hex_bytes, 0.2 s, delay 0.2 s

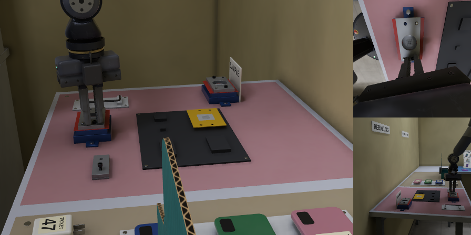R -168 318 803, 0 100 0, 93 -1 38, 12. Camera 368, -1 37 93, 100 2 0

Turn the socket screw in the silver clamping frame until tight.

8057FD80480380323FE36
